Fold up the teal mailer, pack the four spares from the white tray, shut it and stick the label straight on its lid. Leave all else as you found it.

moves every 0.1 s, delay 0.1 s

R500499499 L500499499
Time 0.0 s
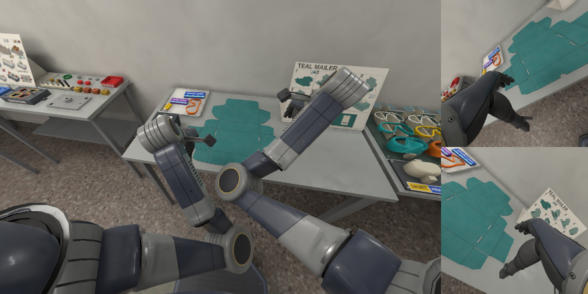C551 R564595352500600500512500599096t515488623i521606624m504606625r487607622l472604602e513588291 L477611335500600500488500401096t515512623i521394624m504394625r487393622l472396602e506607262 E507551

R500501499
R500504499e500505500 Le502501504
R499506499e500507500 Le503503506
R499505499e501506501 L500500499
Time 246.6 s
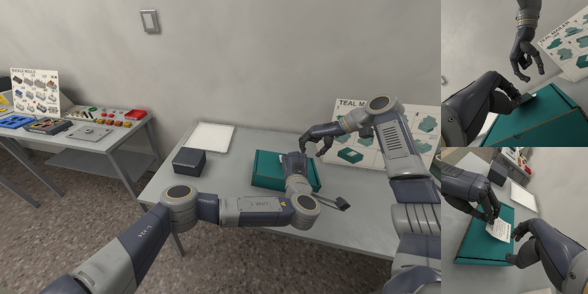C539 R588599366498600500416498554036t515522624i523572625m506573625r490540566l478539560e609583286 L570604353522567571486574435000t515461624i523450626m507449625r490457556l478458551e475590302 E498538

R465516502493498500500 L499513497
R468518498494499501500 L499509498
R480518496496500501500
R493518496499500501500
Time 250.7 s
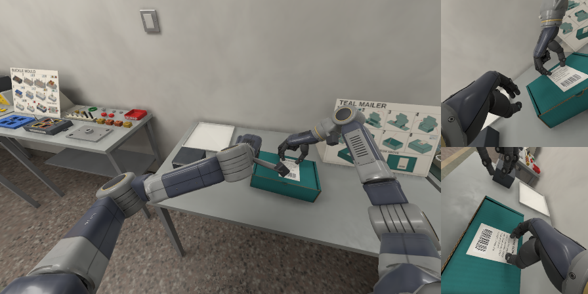C539 R574609368499600497414501551044t515521624i524572626m505587630r490540566l478539560e604589290 L527591356516592536461540417014t515468624i524439626m507439625r490460566l479461560e434583308 E498538

R500497499m501487497 L479481516493512503500e484481501
Rm501487496 L489490508496506501500
hold
Rm500497499 L500500499
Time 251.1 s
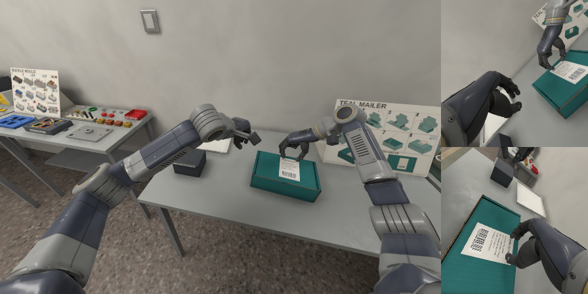C539 R574608369500600500414500552037t515521624i524572626m506574626r490540566l478539560e604590290 L521585362517595526448531420014t515468624i524439626m507439625r490460566l479461560e430578309 E498538

hold
R500501498501501500500
R501506495501504500500
R501509493500506500500
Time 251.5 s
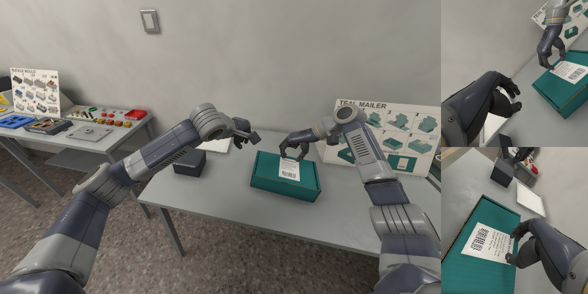C539 R575608368500600500415500553036t515521625i524572626m506572625r490540566l478539560e604591288 L521585362517595526448531420014t515468624i524439626m507439625r490460566l479461560e430578309 E498538

R500510496500504500500
R500509499
R500506499
R500504499
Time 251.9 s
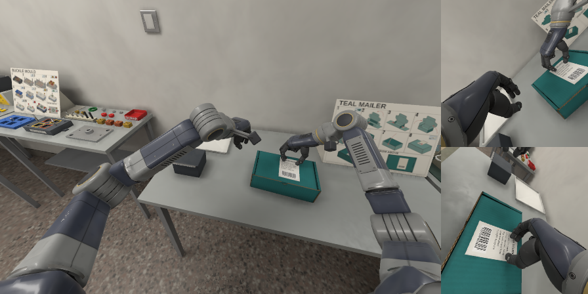C538 R575611368500600501418499557036t515521624i524572626m506572625r490540566l478539560e605594287 L521585362517595526448531420014t515468624i524439626m507439625r490460566l479461560e430579309 E498538

R500498499
R500492499
R498487496
R495487488
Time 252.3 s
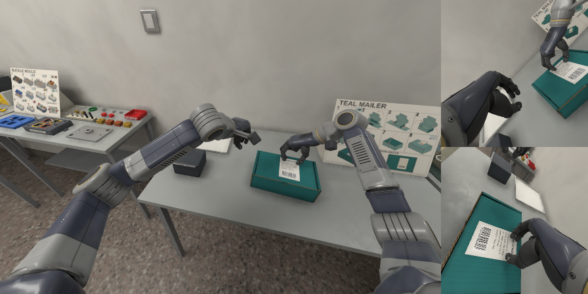C539 R575609367500600500418500557036t515521624i524572626m506572625r490540566l478539560e605592287 L521585362517595526448531420014t515468624i524439626m507439625r490460566l479461560e430578309 E498538

R491491475e507506487
R488497465e508513481
R488502463e505517480
R489506470
